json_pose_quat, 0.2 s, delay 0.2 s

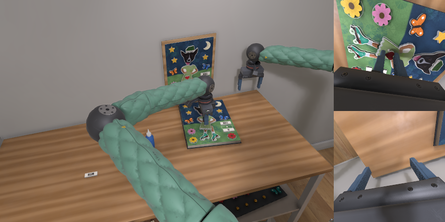R 949 -295 83, 0 0 -100, 20 98 0, 99. L 806 29 53, -2 -6 -100, 98 -21 0, 21. Base. Camera 5 417 835, 76 -19 -63, -29 -96 -7
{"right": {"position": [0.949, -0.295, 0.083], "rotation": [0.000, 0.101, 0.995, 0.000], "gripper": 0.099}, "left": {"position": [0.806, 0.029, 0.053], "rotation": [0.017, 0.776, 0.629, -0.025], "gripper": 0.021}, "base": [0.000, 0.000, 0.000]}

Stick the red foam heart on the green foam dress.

{"right": {"rotation": [0.001, 0.101, 0.995, -0.001]}, "left": {"position": [0.806, 0.031, 0.053], "gripper": 0.016}}
